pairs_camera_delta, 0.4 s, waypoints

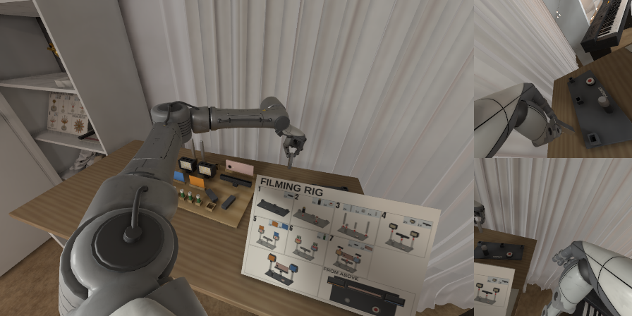R 532 106 316, -26 73 64, 56 -42 71, 104, tips 9 -10 133, 25 112 135, 7 113 135, -11 113 131. L 235 -15 774, 0 77 64, -99 9 -11, 1, tips 17 -38 134, 17 -63 135, 7 -48 68, -11 -47 60. Base. Head 46 33. Camera 584, 0 -84 -55

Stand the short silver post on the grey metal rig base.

R: position x=+0 y=+0 z=+0 | L: position x=+94 y=+30 z=-21 rotation rx=+0.0 ry=+12.1 rz=+7.6 grip=-1 thumb thumb_x=+0 thumb_y=-18 thumb_z=-6 index index_x=+3 index_y=+18 index_z=-7 middle middle_x=+0 middle_y=+0 middle_z=+0 | base forward=+0 left=+0 turn_left=+0.0
